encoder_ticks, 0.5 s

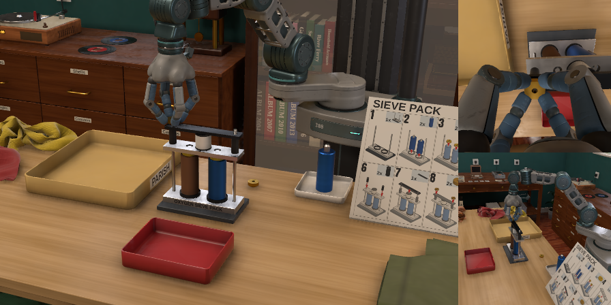R joints 50 -40 36 62 -1 82 -62, 632 -209 228, 0 0 -100, 60 80 0, 21, tips 0 -20 156, 20 0 156, 0 20 156, -20 0 156. Torso joints 589. Base. Camera 1859 668 777, -79 -46 -39, -51 86 1
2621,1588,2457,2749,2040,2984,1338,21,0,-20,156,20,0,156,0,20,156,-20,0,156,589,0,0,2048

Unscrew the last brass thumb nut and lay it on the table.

2663,1538,2483,2703,2026,3004,598,6,0,1,144,-13,-1,134,0,-12,135,13,-1,134,589,0,0,2048
